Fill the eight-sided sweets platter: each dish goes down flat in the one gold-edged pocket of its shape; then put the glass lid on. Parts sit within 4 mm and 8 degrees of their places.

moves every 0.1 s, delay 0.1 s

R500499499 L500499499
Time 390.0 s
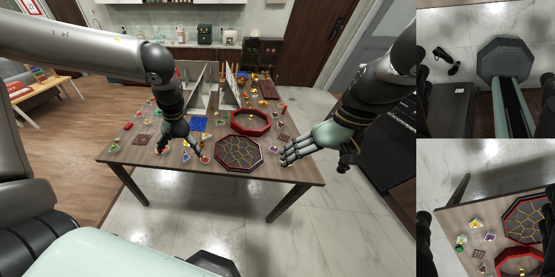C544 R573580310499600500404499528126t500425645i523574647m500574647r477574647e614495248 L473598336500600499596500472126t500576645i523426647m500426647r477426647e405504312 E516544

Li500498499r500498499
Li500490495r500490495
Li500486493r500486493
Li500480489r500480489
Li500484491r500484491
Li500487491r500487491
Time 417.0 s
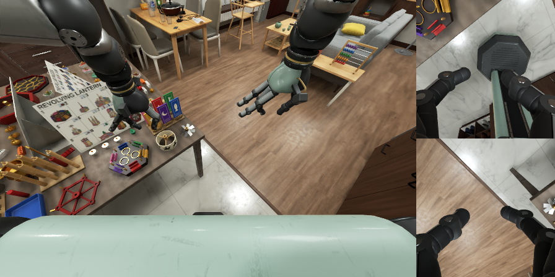C556 R548575330499600500400499500036t500472644i523598633m500525647r477598633e604491280 L444593327500600499600500500035t500528645i523397629m500475646r477397629e385500285 E500556

hold
hold
hold
hold
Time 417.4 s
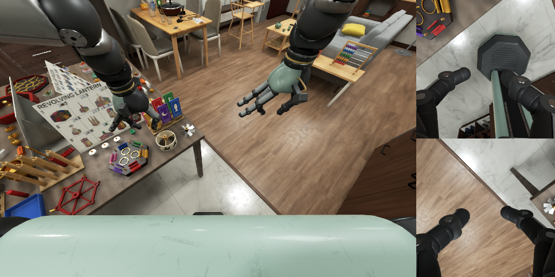C556 R548575330499600500400499500036t500472644i523598633m500525647r477598633e605491281 L444593327500600499600500500035t500528645i523397629m500475646r477397629e386500286 E500556

hold
hold
B501498502
B503495505
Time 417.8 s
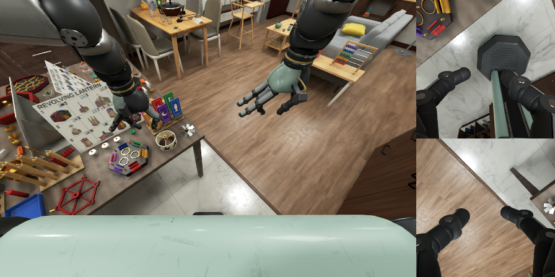C556 R548575330499600500400499500036t500472644i523598633m500525647r477598633e605491281 L444593327500600499600500500035t500528645i523397629m500475646r477397629e386500286 E500556

B505492509
B507488513
B509485516
B511481519
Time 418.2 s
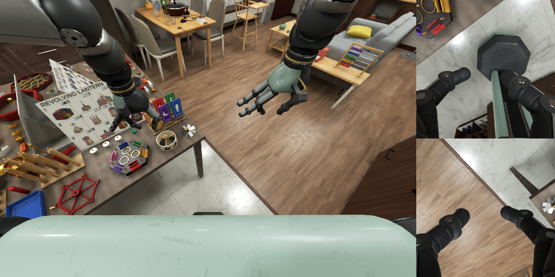C556 R548575330499600500400499500036t500472644i523598633m500525647r477598633e605491280 L445593328500600499600500500035t500528645i523397629m500475646r477397629e386500286 E500556

B513479522
B516476526
B517473529
B519470533
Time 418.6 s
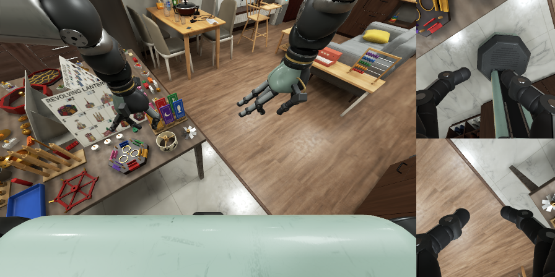C556 R548575330499600500400499500036t500472644i523598633m500525647r477598633e604491280 L444593328500600499600500500035t500528645i523397629m500475646r477397629e386500286 E500556

B521467536
B523464539
B524462541
B526459545
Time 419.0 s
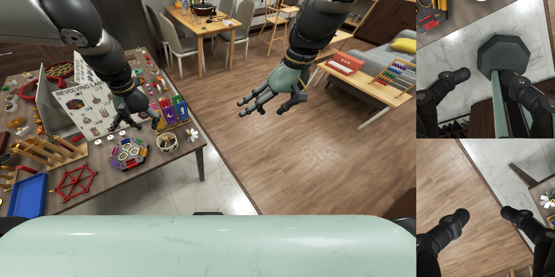C556 R548575330499600500400499500036t500472644i523598633m500525647r477598633e604491279 L444593328500600499600500500035t500528645i523397629m500475646r477397629e385500287 E500556

B528456548
B530454550
B532452552
B533451553
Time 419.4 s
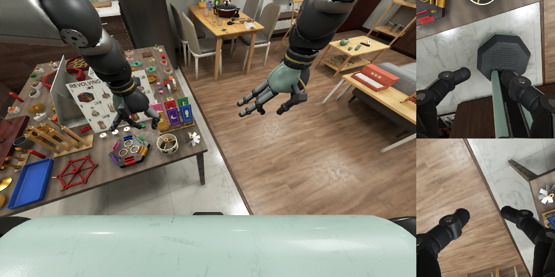C556 R548575330499600500400499500036t500472644i523598633m500525647r477598633e605491282 L444593328500600499600500500035t500528645i523397629m500475646r477397629e386500286 E500556

B534449556
B535447559
B536446560
B538443562
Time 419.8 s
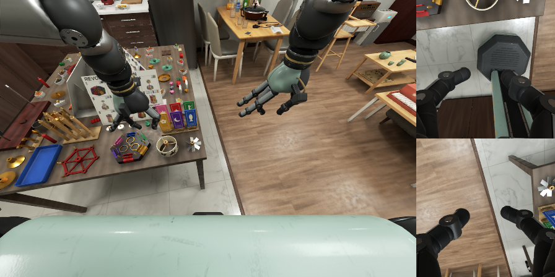C556 R548575330499600500400499500036t500472644i523598633m500525647r477598633e603491277 L444593328500600499600500500035t500528645i523397629m500475646r477397629e385500287 E500556

B539442564
B540441566
B540441565
B541440566
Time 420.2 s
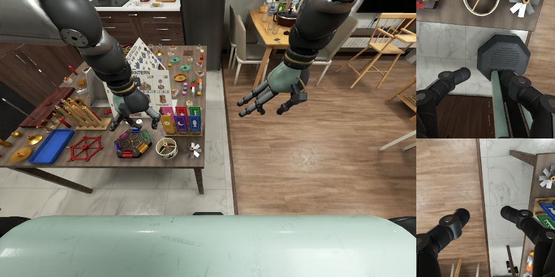C556 R548575330499600500400499500036t500472644i523598633m500525647r477598633e603491277 L444593328500600499600500500035t500528645i523397629m500475646r477397629e384500287 E500556

B541439568
B542437570
B543436570
B543437569
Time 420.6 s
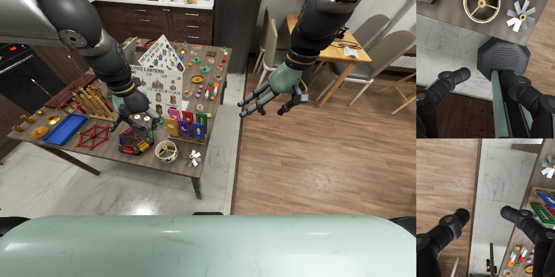C556 R549576328500600499400500500036t500472644i523598633m500525647r477598633e607491272 L446594326501600499600499500035t500528645i523397629m500475646r477397629e388500283 E500556

B542436569
B540435567
B541436566
B544437570
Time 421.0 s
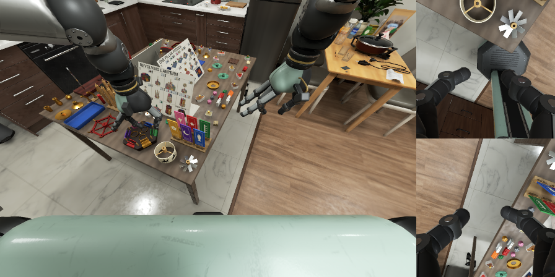C555 R550575332499600501400499500036t500472644i523598633m500525647r477598633e607492281 L447593330500600500600500500035t500528645i523397629m500475646r477397629e389500293 E500556

B544439570
B543440569
B542441569
B541444568
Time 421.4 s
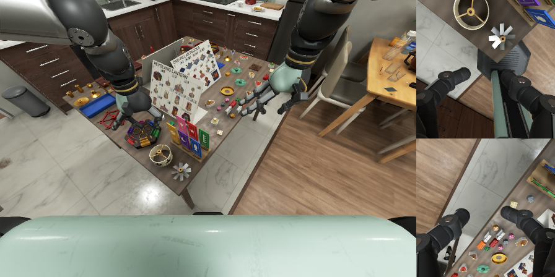C555 R549575332499600500400499500036t500472644i523598633m500525647r477598633e605492279 L446593329500600499600500500035t500528645i523397629m500475646r477397629e387500290 E500556

B540444569
B540442569
B540444566
B538447561
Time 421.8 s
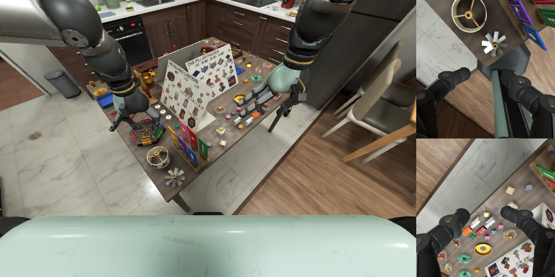C555 R548575331500600500400500500036t500472644i523598633m500525647r477598633e607491285 L445593329501600500600499500035t500528645i523397629m500475646r477397629e389501289 E500556

B534449557
B532449554
B530451552
B529452551
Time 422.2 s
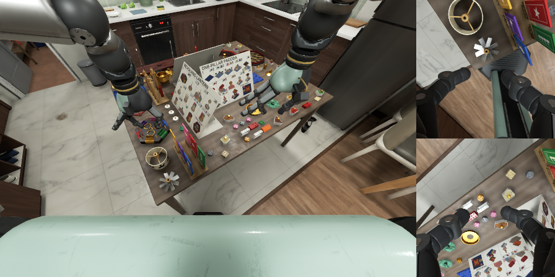C555 R550576332499600499400499500036t500472644i523598633m500525647r477598633e606492279 L447594329500600499600500500035t500528645i523397629m500475646r477397629e389500290 E500556

B527455547
B525457544
B525460543
B524463541
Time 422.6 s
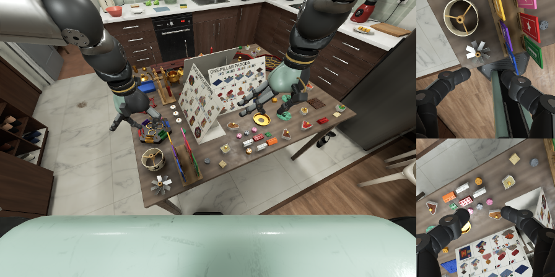C556 R548576330499600499400499500036t500472644i523598633m500525647r477598633e603491278 L444593328500600499600500500035t500528645i523397629m500475646r477397629e385500286 E500556

B522466538
B520469535
B519472531
B517474528
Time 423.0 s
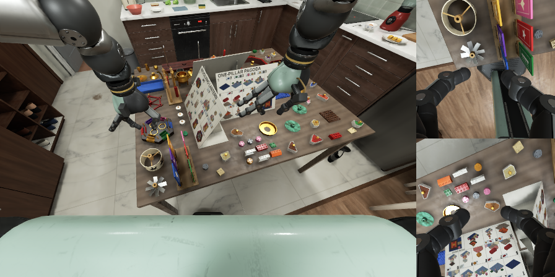C556 R548575330499600500400499500036t500472644i523598633m500525647r477598633e604491279 L444593327500600499600500500035t500528645i523397629m500475646r477397629e385500286 E500556

B514477524
B512480521
B511483518
B508486515
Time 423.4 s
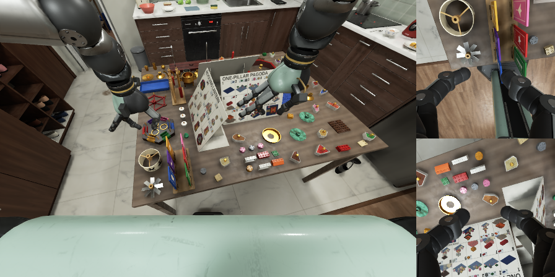C556 R548575330499600500400499500036t500472644i523598633m500525647r477598633e604491280 L444593327500600499600500500035t500528645i523397629m500475646r477397629e385500286 E500556

B506489511
B504493507
B503497504
hold
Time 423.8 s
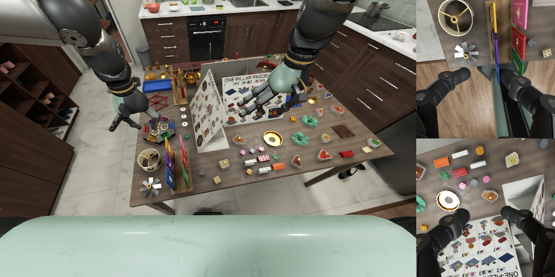C556 R548575330499600500400499500036t500472644i523598633m500525647r477598633e605491281 L444593327500600499600500500035t500528645i523397629m500475646r477397629e386500285 E500556

hold
hold
hold
hold
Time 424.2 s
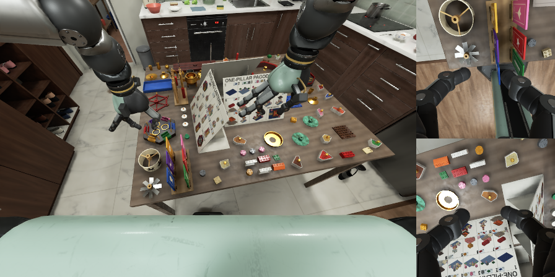C556 R548575330499600500400499500036t500472644i523598633m500525647r477598633e605491281 L444593327500600499600500500035t500528645i523397629m500475646r477397629e386500286 E500556

R501511504500493500500 L511506499500493500500
R500524511500484500500 L523514499500484500500
R500539518500474501500 L537523500500474501500
R500550523500468501500 L547528501500468501500
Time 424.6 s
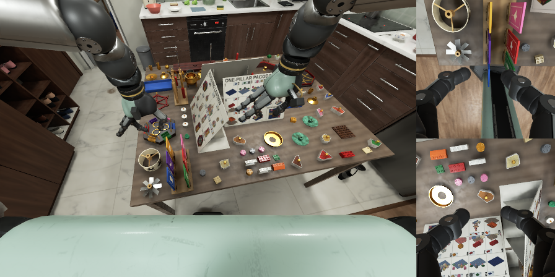C556 R548582334499600500401499484036t500472644i523598633m500525647r477598633e604493285 L451597328500600499599500516035t500528645i523397629m500475646r477397629e389501290 E500556

R500555525500465500500e491529534 L553531500500464500500e543512539
R500555525500464500500e493538536 L554532500501463500500
R499555524500463501500e493540533 L553532499501463500500
R499554524501464501500e491541530 L551531498500463500500
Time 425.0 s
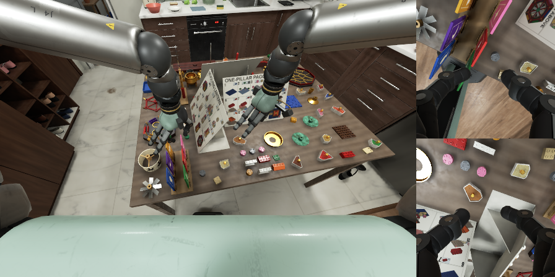C556 R547607344499600498423498437036t500472644i523598633m500525647r477598633e601505298 L473611328498600499577502564035t500528645i523397629m500475646r477397629e407506305 E500556

R498554524501464500500e489544529 L551531498500462499500
R498555525500463500500e486545527 L551532499500463499500
R498554526500464501500e481542524 L548535500500466500500
R498555526500464501500e481545521 L546539500500467500500
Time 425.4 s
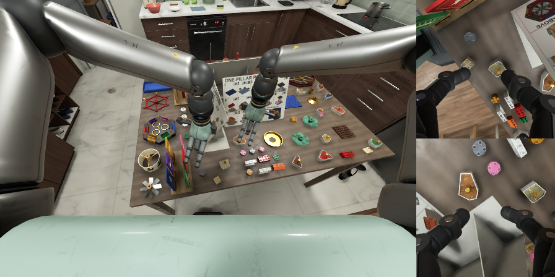C556 R547631356499600497467497406036t500472644i523598633m500525647r477598633e596523310 L496626327499600498532502595035t500528645i523397629m500475646r477397629e428517317 E500556

R499554523501467500500e478541518 L542542499500469500500
R498553519501471500500e477540515 L539544499501471499500
R498544511501481500500e484535510 L536546499501473499500
R499532503501492500500 L531546499500477499500
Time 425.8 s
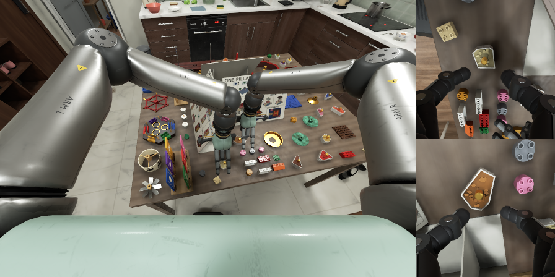C556 R546655365500600497512497401036t500472644i523598633m500525647r477598633e587541318 L514645327500600497487503599035t500528645i523397629m500475646r477397629e448534322 E500556

R499516500 L518540499500486500500
L506531499501494500500
L500516500
hold
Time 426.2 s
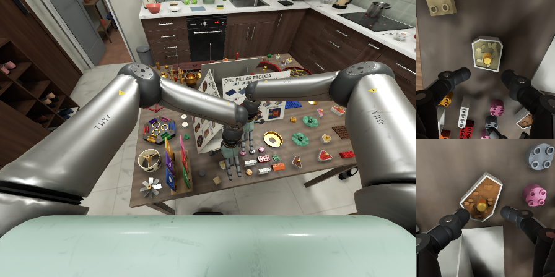C556 R546662366500600497516497401036t500472644i523598633m500525647r477598633e585548319 L521661327500600497469503595035t500528645i523397629m500475646r477397629e458549322 E500556

L498499499
hold
hold
hold
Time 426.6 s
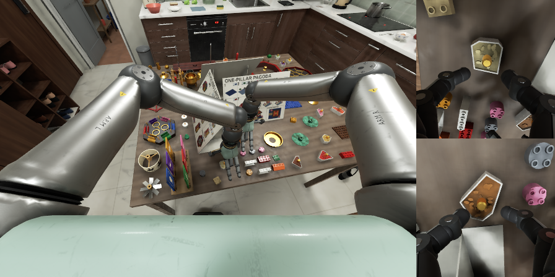C556 R546662366500600498515498401036t500472644i523598633m500525647r477598633e585548319 L521662327500600497469502595035t500528645i523397629m500475646r477397629e458550322 E500556

L498499500
R498498499
hold
hold
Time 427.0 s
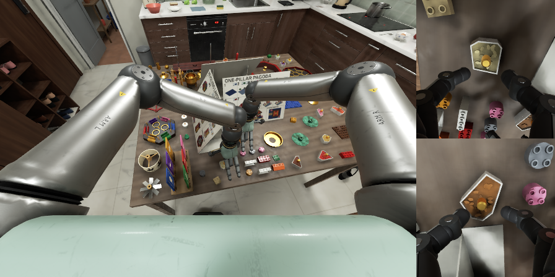C556 R546662366500600498515498401036t500472644i523598633m500525647r477598633e585548319 L521662327500600498469502595035t500528645i523397629m500475646r477397629e458550322 E500556

hold
R498504501t500503500m500497500 L498505498t500496500m500503500
R497510502t500504500m500495500 L497512498500500499500t500494500m500505500
R497513501 L497515498
R498513501t500504500m500495500 L498514499t500494500m500505500
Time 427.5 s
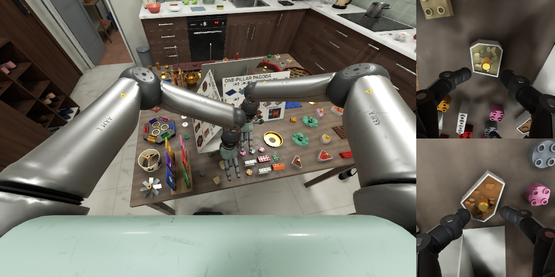C556 R546665367500600497515497401031t500474644i523598633m500523647r477598633e583550320 L520665327501600497469503595029t500524645i523397629m500477647r477397629e458553322 E500556

R499510499t500504500m500495500 L499510499t500494500m500505500
R500505498m500495500 L499505498t500494500m500505500
Rt500504500m500495500 L499501498t500494500m500505500
Rt500504500m500495500 L499500499t500494500m500505500
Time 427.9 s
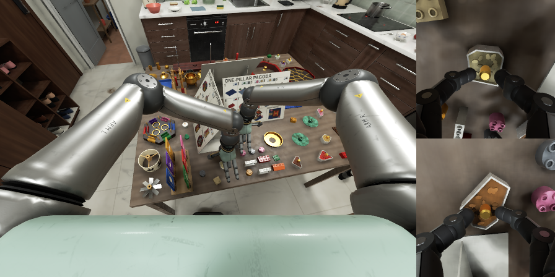C556 R545669367500600497515497401022t500478644i523598633m500518647r477598633e582552320 L520669327501600497469503595019t500519645i523397629m500482647r477397629e458555321 E500556

R499499499m500495500 Lt500494500m500505500
Rt500504500m500495500 Lt500494500m500505500
Rt500504501m500495500 Lt500497499m500504499
Rm500495500 Lt500494497i500502502m500511496r500502502
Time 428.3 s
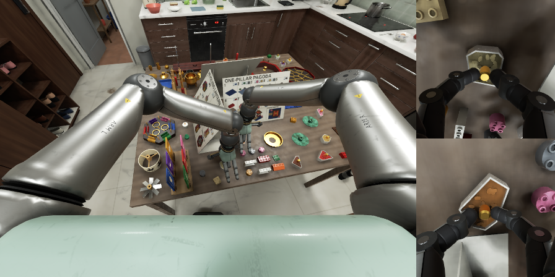C556 R545669367500600498515498401014t500481644i523598633m500513647r477598633e582552320 L520669327501600497469503595011t500514646i523397629m500486647r477397629e458556321 E500556

Rt500501500m500497499 Lt500490495i500506505m500517492r500506505
R499497499t500505498i500503497m500491496r500503497 L499497499t500489494i500508506m500518491r500508506
R499485499t500509495i500499500m500484492r500499500 L499486499t500487495i500507506m500519492r500507506
R500470498t500511495i500496503m500483491r500496503 L499471499t500488495i500506505m500518492r500506505
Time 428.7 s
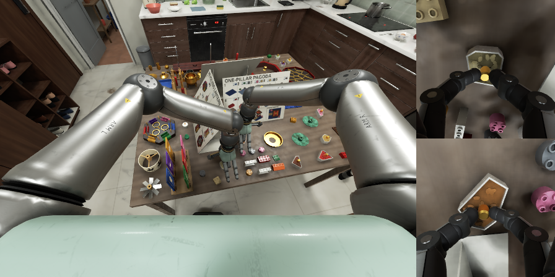C556 R545668367500600498515498401011t500482645i523598633m500511647r477598633e582552320 L520669327501600497469503595008t500513645i523402633m500487646r477402634e458555321 E500556

R503453494t500512495i500495503m500482492r500495503 L498454498i500507505r500507505
R507446485i500497502r500497502 L494441497
R518460467i500499501r500499501 L480440497e474459501
R529482449i500501500r500501500e544484476 L466446496i500504502r500504502
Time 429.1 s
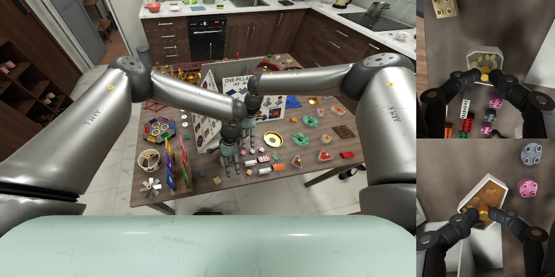C556 R547651364500600498515498401008t500484644i523589640m500510646r477589640e589541317 L519651327501600498469503595008t500513645i523410639m500487646r477410639e453544322 E500556

R534493441499500500500 L457450496i500504502r500504502
R533495442 L454452496i500505503r500505503
R533496441i500499501r500499501e548506462 L451454496i500505503r500505503
R532496443e546511458 L449459496e453461481
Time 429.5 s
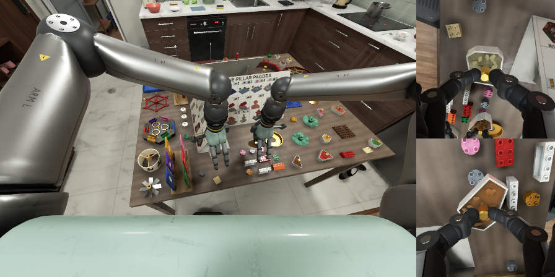C556 R561645342500600498515498401008t500484644i523589640m500510646r477589640e611535304 L503628326502600498469502595008t500513645i523415642m500487646r477415642e434528321 E500556

R527496452e535508463 L444472495e451468478
R520497465 L438486494e445486478
R509498482i500501499r500501499 L433496495e442499476
R501499495 L432500497e442502472
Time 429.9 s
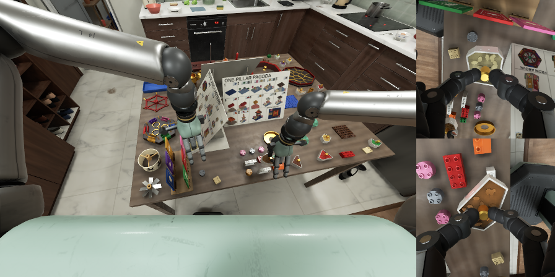C556 R573644322500600498515498401008t500484644i523588641m500510646r477588641e627539288 L479616325501600498469502595008t500513645i523418644m500487646r477418644e410516313 E500556

L432501496e445505468
Ri500497501r500497501 L434501495e448507465
L439509494
R500499498i500495503r500495503 L443520494
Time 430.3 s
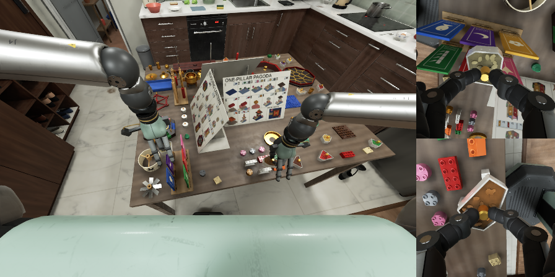C556 R574644320501600497515497401008t500484644i523588640m500510646r477588640e629539286 L451616323502600497469503595008t500513645i523419644m500487646r477419644e386518298 E500556

Ri500494503r500494503 L451536496
L461546498
L471542498
Ri500497501r500497501 L480529498
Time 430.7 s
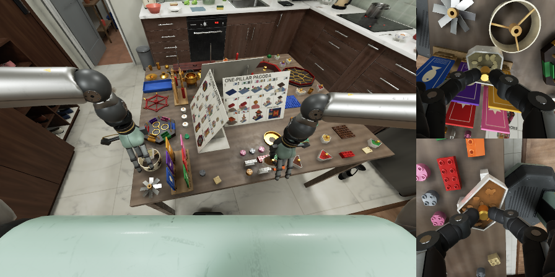C556 R574644321501600497515497401008t500484644i523581644m500510646r477581644e628539287 L429631322502600497469503595008t500513645i523419644m500487646r477419644e371530288 E500556

L490515498
hold
hold
hold
